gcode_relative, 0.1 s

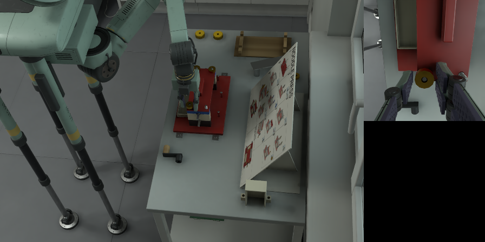R 545 -76 134, 0 0 -100, 100 0 0, 32. Base. Camera 840 -1179 1560, -17 57 -80, 98 15 -11

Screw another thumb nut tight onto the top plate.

G91 G1 X-0.4 Y0.0 Z-0.1 A-0.1 B0.0 C-0.6 S15.4
